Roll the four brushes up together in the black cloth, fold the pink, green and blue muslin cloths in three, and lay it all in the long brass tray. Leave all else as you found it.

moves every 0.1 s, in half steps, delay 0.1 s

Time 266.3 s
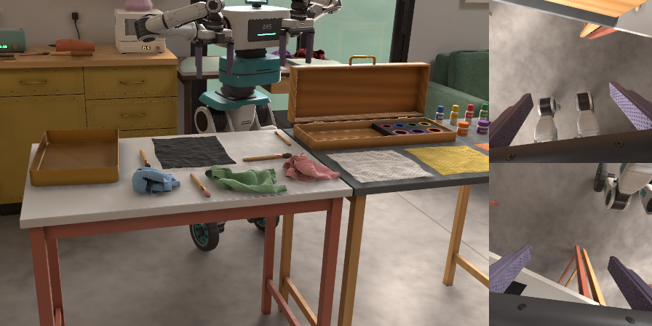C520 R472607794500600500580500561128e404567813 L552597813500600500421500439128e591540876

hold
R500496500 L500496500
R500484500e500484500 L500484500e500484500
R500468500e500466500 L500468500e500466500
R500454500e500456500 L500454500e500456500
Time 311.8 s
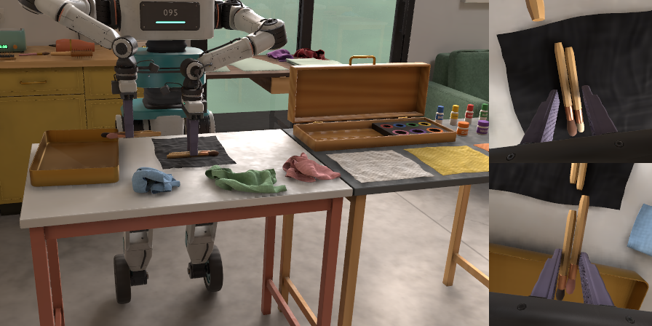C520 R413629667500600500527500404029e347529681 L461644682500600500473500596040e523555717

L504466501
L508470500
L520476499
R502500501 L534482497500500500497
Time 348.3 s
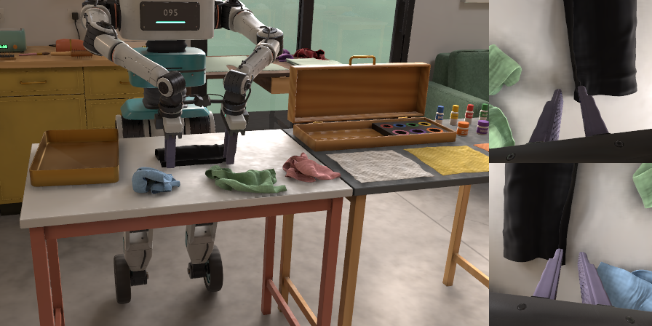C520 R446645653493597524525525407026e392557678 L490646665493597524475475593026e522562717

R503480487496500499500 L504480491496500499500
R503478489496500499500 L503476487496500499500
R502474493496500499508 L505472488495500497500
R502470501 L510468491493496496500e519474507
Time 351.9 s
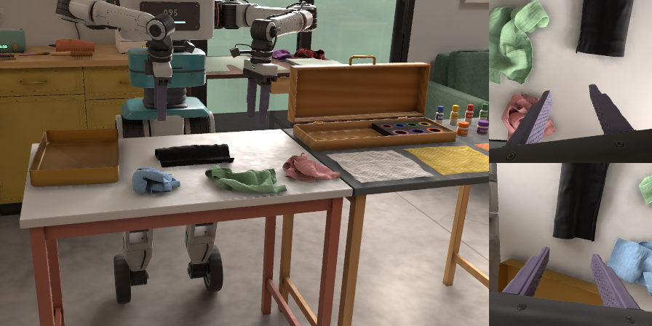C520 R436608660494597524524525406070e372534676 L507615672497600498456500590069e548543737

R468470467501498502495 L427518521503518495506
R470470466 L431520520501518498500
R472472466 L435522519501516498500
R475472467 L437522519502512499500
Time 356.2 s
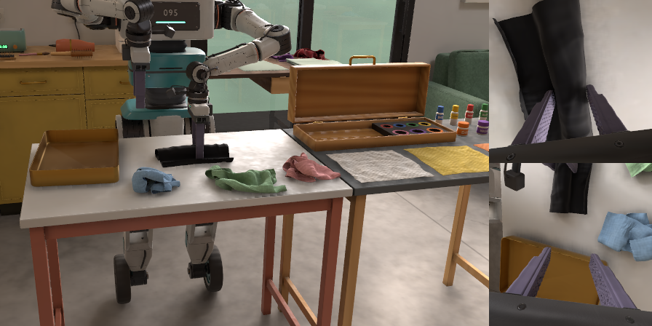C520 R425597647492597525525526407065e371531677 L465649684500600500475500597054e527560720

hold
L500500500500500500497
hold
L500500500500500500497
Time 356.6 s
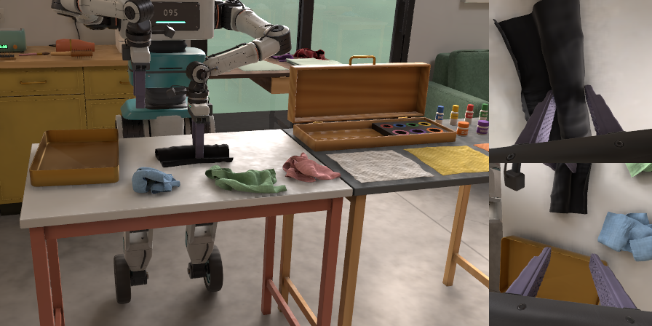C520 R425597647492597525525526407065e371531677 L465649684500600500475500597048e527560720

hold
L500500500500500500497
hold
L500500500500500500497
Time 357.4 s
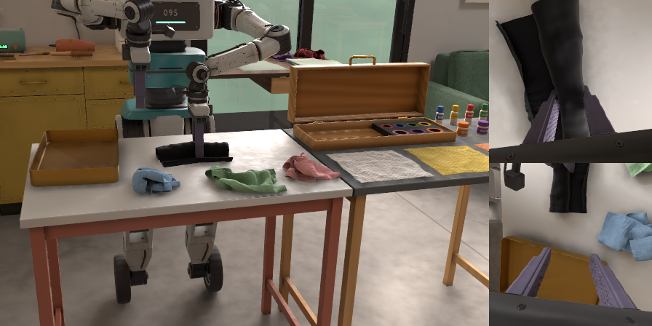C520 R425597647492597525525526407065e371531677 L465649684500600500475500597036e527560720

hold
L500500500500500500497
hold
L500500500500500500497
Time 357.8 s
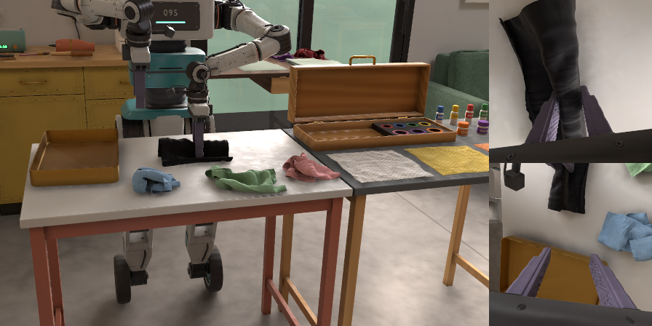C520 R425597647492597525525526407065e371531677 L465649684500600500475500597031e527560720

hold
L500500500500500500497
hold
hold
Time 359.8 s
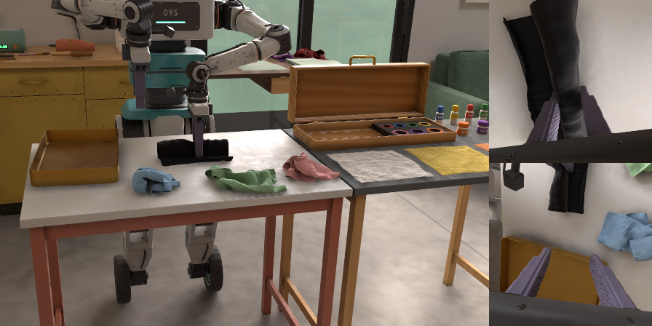C520 R425597647492597525525526407065e371531677 L465649684500600500475500597030e527560720

hold
hold
hold
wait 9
L502490499498500499500e502488499
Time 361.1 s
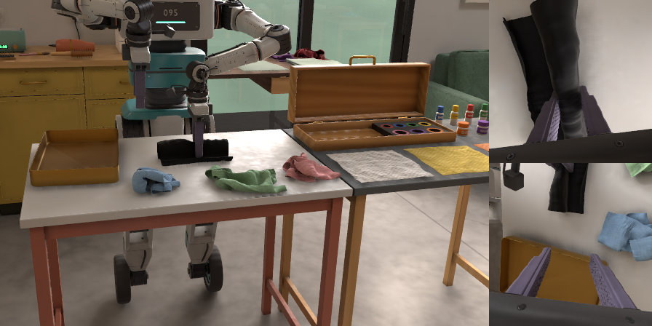C520 R425597647492597525525526407065e371531677 L465649684500600500475500597030e527560720

L502476499493500498500e506480500
L499468498493500498497e506478500
L499468498493500498497e506478500
L501468496493500498500
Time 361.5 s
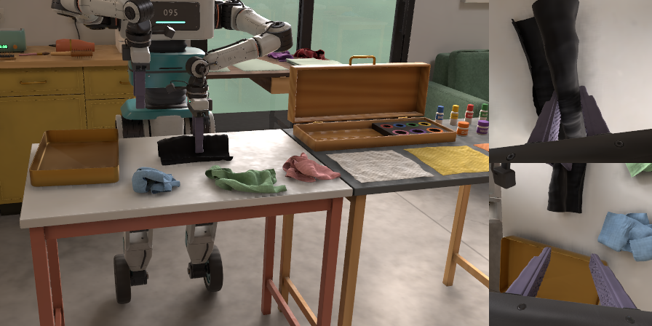C520 R425597647492597525525526407065e371531677 L465644684502600496475504597029e528556720

L503468495491500498500
L500468494484500496497
L502468491478500494500
L503466487475500492497
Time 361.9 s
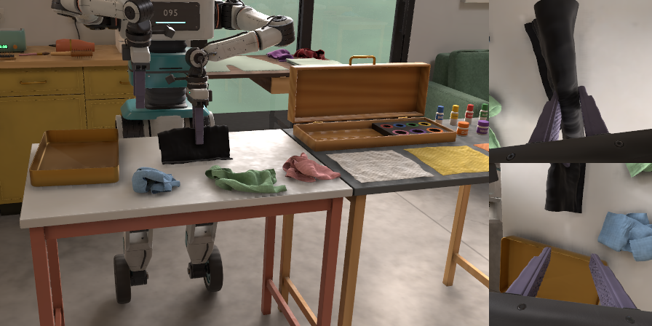C520 R425597647492597525525526407065e371531677 L465637683504599486475515596027e530551720

L506464484475500492500
L506466482475500492497
L506468478475500492500
L506470476473500491497
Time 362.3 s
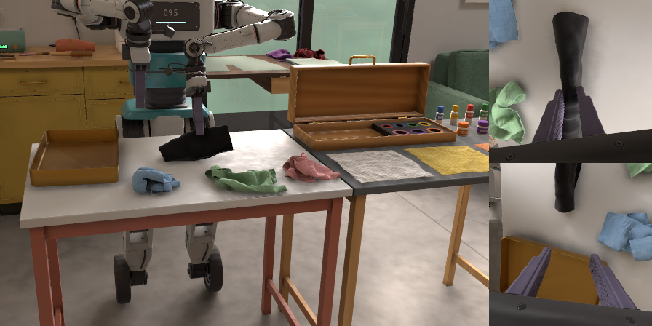C520 R425597647492597525525526407065e371531677 L466629679510594467476535591021e530547720

L506472476473500491500
R502500499 L507480480477500492497
L505490488
L501498498496500499497
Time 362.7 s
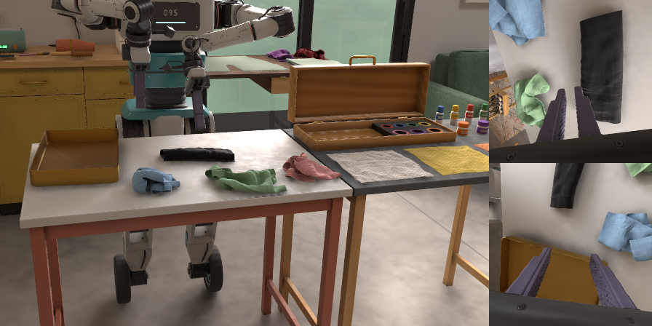C520 R425597647492597525525526407065e371531677 L468624675515585450479552583015e529546720

L500500500
L501502502500500500497
L500500500
L500500500500500500497
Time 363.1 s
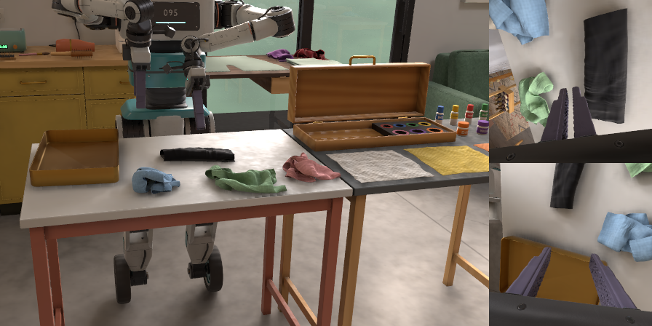C520 R425597647492597525525526407065e371531677 L468624674516585449479553582008e529546720

hold
L509500504503500503521
L527500509510502508500
L539500514514504513534
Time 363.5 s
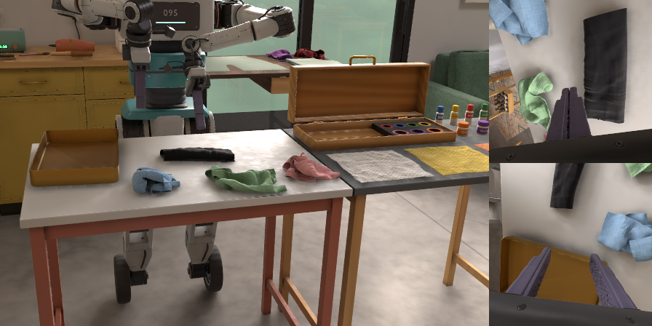C520 R425597647492597525525526407065e371531677 L469624675514586451478551583001e533545722

L543500515516504514500
L544500517516504514534
L543500515516504512500
L541500516516504512513
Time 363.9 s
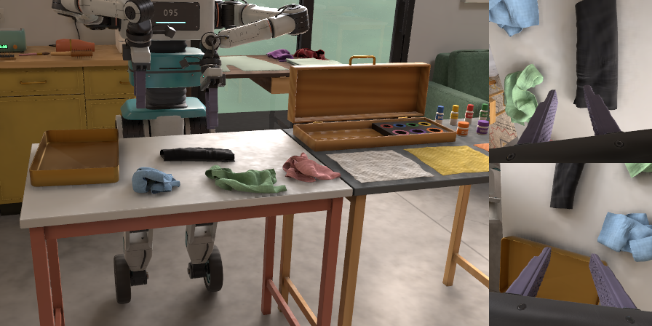C520 R425597647492597525525526407065e371531677 L479624678503592462476538589047e546545734

L541500516516504514500
L541502516514502515510
L541504516512502515500
L541508516510502516510
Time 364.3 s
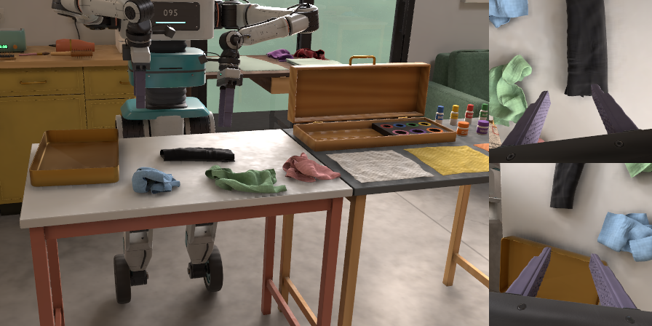C520 R425597647492597525525526407065e371531677 L488624682492596472475525594070e554545745

L541512514508502516500e525504549
L541516516508502514510
L541520516510502514500
L540524516510502516510
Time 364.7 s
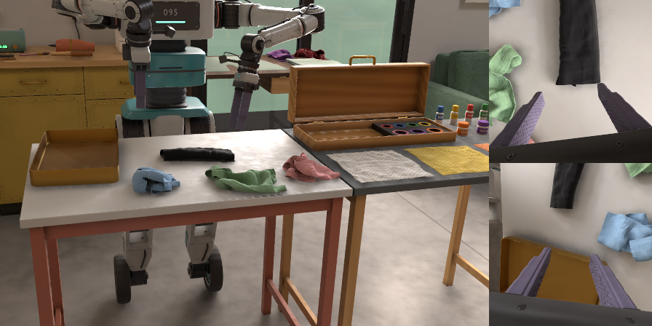C520 R425597647492597525525526407065e371530677 L497627685480596479474515595090e559547756

L539524514508500516500
L540528516508500516510
L540530516510502516500
L530524513507502513500
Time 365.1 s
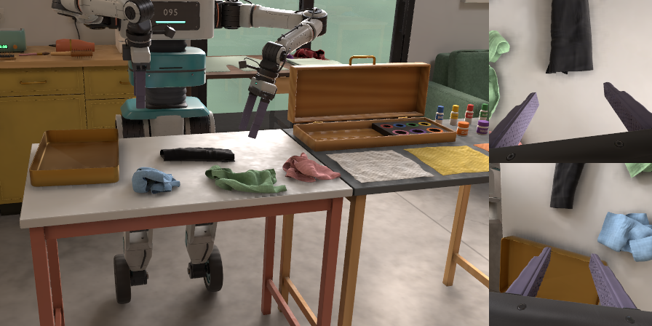C520 R425597647492597525525526407065e371530677 L506633689468594486474505596110e562551763

L514512507
hold
L500500500
hold
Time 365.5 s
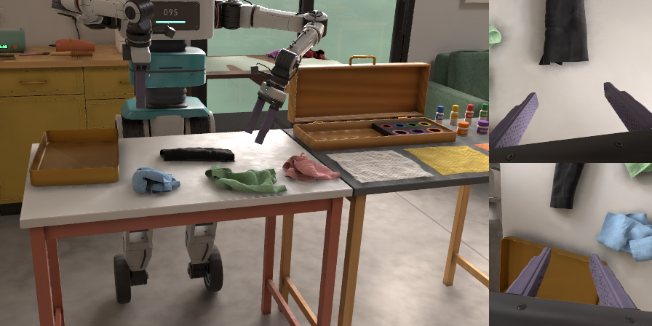C520 R425597647492597525525526407065e371530677 L509635690464593489474502597110e562552764

L494500487503500495497
L481502460507500486500
L470504442508498477500
L470506440508498475497e453486403
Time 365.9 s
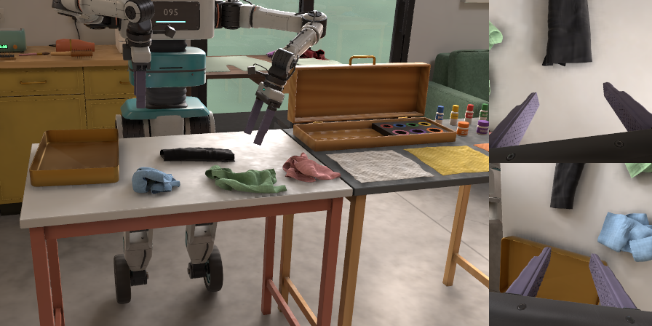C520 R426596647492597525525526407065e371530677 L506635684470595492474500597107e557551752

L473506445506498476500e450484412
L477508452506496476497
L479512460506496476500
L481512466506498476497
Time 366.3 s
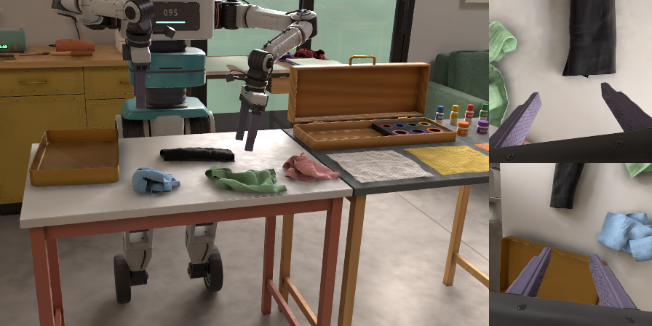C520 R426597647492597525525526407065e371531677 L500637673489599497472500596101e546549734

L483514476505498480500
L485516481501500489497
L486522487
L489526489500500500497
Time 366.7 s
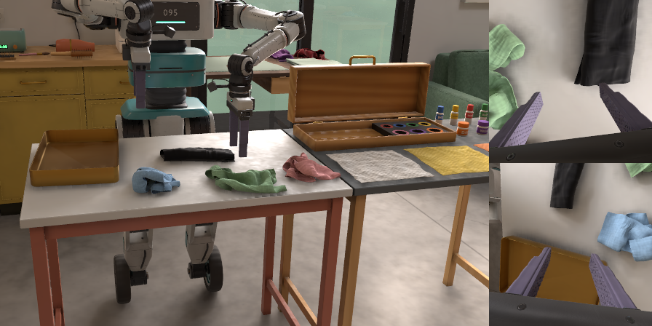C520 R425597647492597525525526407065e371531677 L497641668500600500471500596095e537550726

L491528490
L492526494500500500497
L495524497
L497522503500500500497
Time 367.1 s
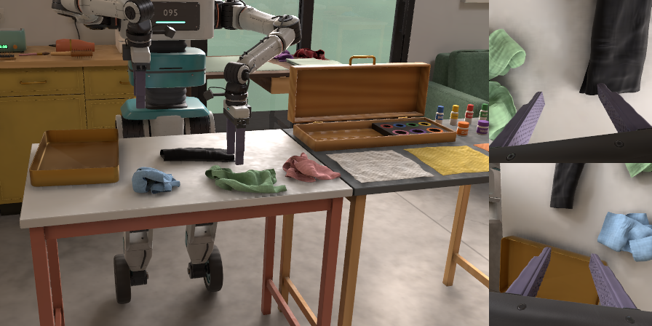C520 R425597647492597525525526407065e371531677 L495647666501600500471500596089e534554724

L499516504
L499512504498500501497
L501508502
L502506499500500500497
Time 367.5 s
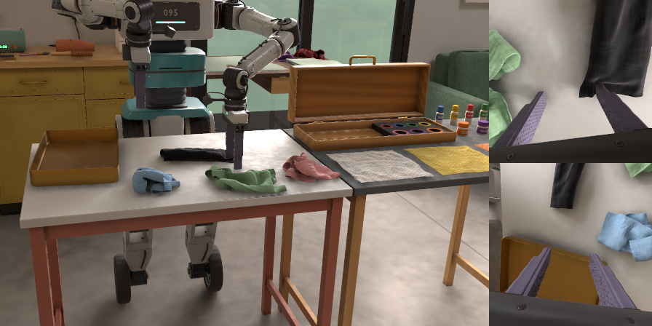C520 R425596647492597525525526407065e371531677 L494649667500600500471500596083e535555724

hold
L502506499500500500497
hold
L503506497500500500497
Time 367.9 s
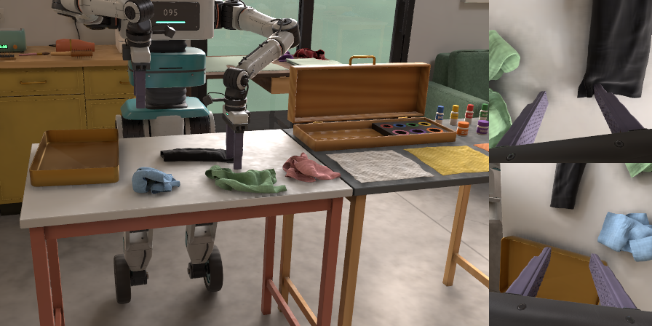C520 R425597647492597525525526407065e371531677 L494650667500600501471499596078e534556724

L504506493
L505506488498500499497
L506506484e492498494
L507506481498500499497e489498490
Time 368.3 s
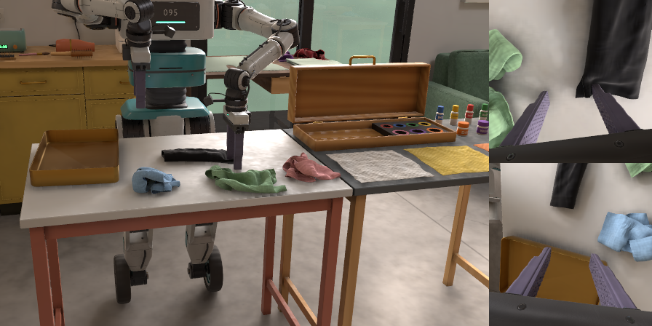C520 R425596647492597525525526407065e371531677 L495650665500600501471499596072e533556723

L509506479
L510506477499500498497
L510506477
L509506479498500501497
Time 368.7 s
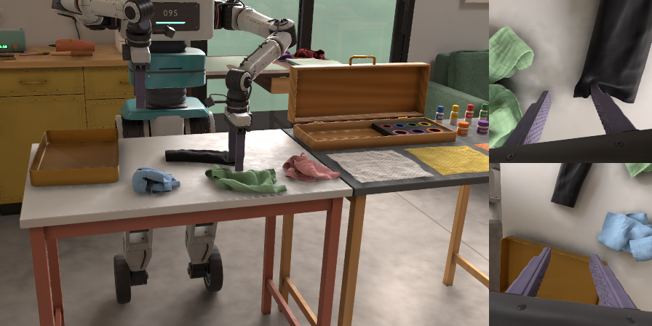C520 R425596647492597525525526407065e371531677 L497650660500600501471499596066e530556721

L509506479
L509506481498500499497
L506506484
L503506489499500498497
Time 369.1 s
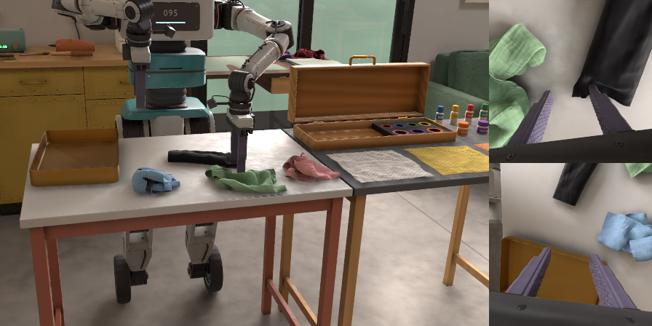C520 R425596647492597525525526407065e371531677 L498650657499600501471499596061e528557720

L502506493
L503506497498500499497
hold
L502506499498500501497
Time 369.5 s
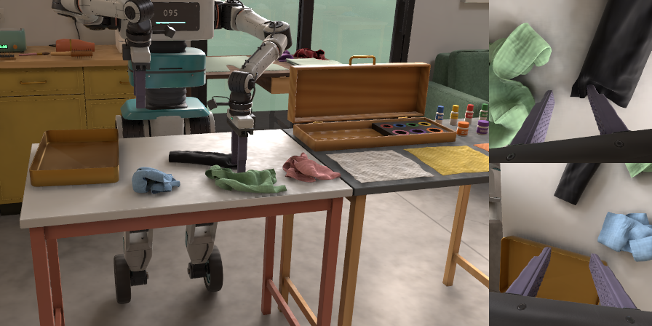C520 R425596647492597525525526407065e371531677 L498650655500600500472500596055e528557720

hold
L502506499499500498497
hold
L502506499499500498497
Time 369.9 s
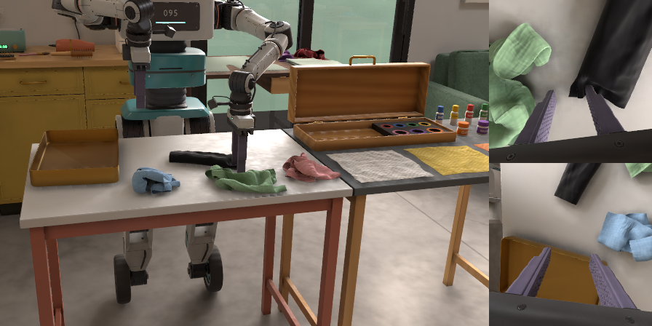C520 R425596647492597525525526407065e371531677 L498650655500600500472500596050e528557720

hold
L502506499500500500497
hold
L502506499500500500497
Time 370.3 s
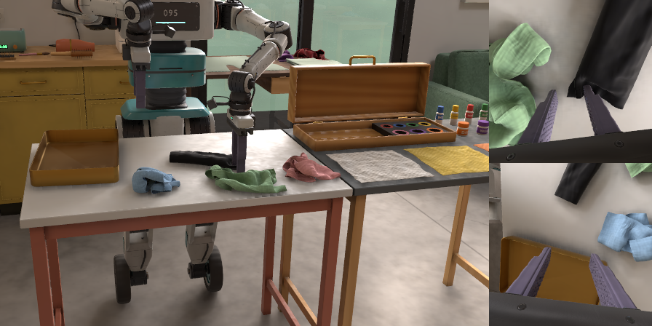C520 R425596647492597525525526407065e371531677 L498650655500600501472499596044e528558720

L502504499
L502498499
L500490500498500499509
L500484500
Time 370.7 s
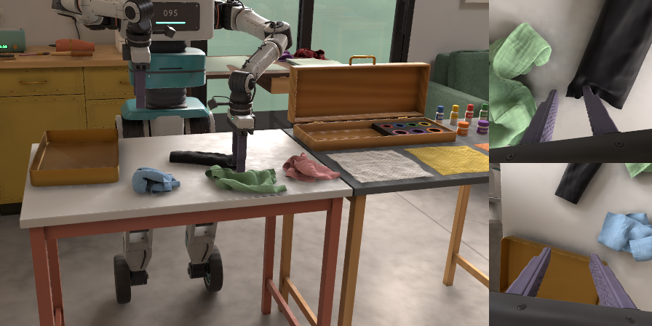C520 R425597647492597525525526407065e371531677 L498649655500600501472499596041e528557720

L501480502500500500503
L505478503
L507478502500500500494
L509478504
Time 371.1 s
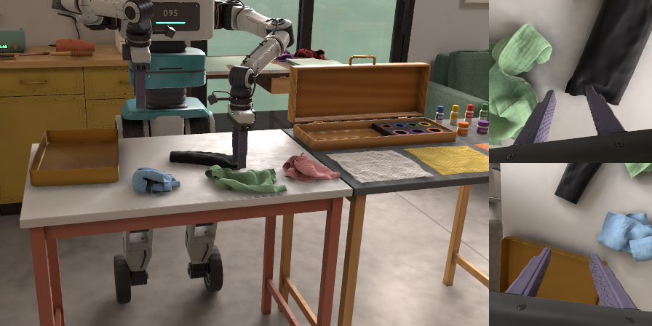C520 R425597647492597525525526407065e371531677 L499645656500600500472500596047e530555721

L514476507500500500494
L516478506e512482505
L514482505500500500494
L511486503
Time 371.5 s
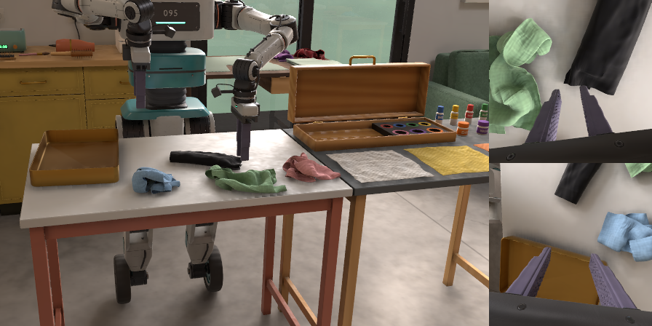C520 R426597647492597525525526407065e371531677 L502640657500600500472500596026e533551723

L507492504
L502496501
hold
L500500500
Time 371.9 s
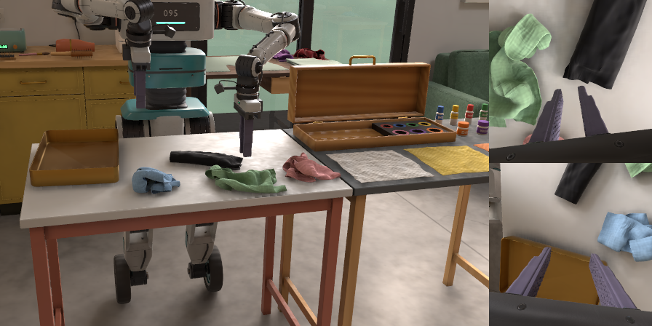C520 R425597647492597525525526407065e371531677 L503638657500600500472500596026e534550723

hold
hold
L491510488500510500497
L479520477500520500500
L475524476500524500500
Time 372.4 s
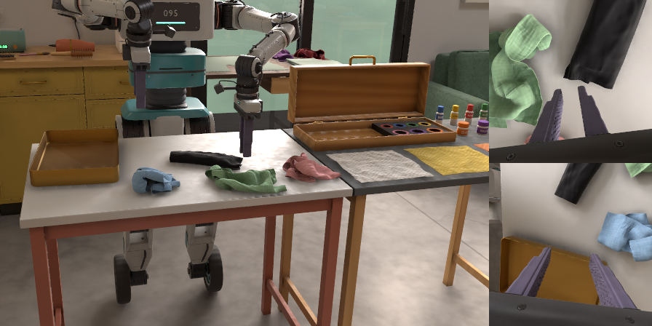C520 R426596647492597525525526407065e371531677 L502640656500600500477500597026e531552721

L479520477500526500500
L483518482500526500500
L486518485498524501497
L491518488498524501500
